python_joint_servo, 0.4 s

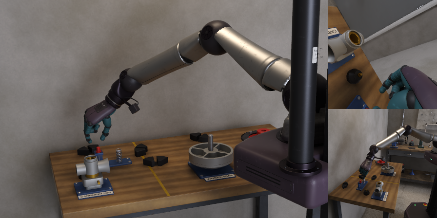R joints 1 74 28 48 11 34 -95, 766 214 936, 35 -6 -93, 15 99 0, 16, tips 15 25 124, 16 69 125, 6 43 74, -10 41 66, -21 39 60. Torso joints 779. Camera -779 991 1563, 79 -54 -30, -57 -82 -4
arm.servo_j([0.019, 1.287, 0.490, 0.839, 0.189, 0.598, -1.663])
arm.gripper.move(0.016)
arm.move_thumb(0.015, 0.025, 0.124)
arm.move_index(0.016, 0.069, 0.125)
arm.move_middle(0.006, 0.043, 0.074)
arm.move_ring(-0.010, 0.041, 0.066)
arm.move_little(-0.021, 0.039, 0.060)
torso.move(0.779)

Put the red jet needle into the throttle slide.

arm.servo_j([-0.001, 1.408, 0.452, 0.702, 0.192, 0.551, -1.610])
arm.gripper.move(0.017)
arm.move_thumb(0.014, 0.024, 0.124)
arm.move_index(0.015, 0.070, 0.125)
